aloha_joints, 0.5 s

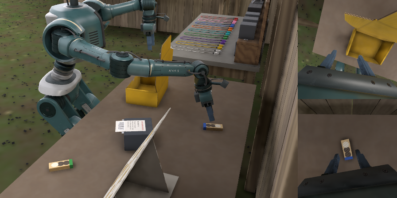R joints 84 31 -89 49 82 -67 18, 679 -296 70, 31 1 -95, 3 -100 0, 50. L joints 99 38 -81 119 99 -98 79, 378 110 218, 8 -1 -100, -6 -100 1, 66. Torso joints 354. Base. Camera 562 -1459 747, -11 88 -47, 99 13 1
[1.726, 0.658, -1.408, 2.072, 1.724, -1.710, 1.372, 0.60, 1.458, 0.541, -1.558, 0.856, 1.429, -1.171, 0.308, 0.46, 0.354, 0.000, 0.000, 0.000]

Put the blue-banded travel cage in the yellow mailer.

[1.726, 0.659, -1.408, 2.073, 1.724, -1.710, 1.372, 0.60, 1.381, 0.455, -1.541, 0.695, 1.421, -1.098, 0.252, 0.40, 0.354, 0.000, 0.000, 0.000]
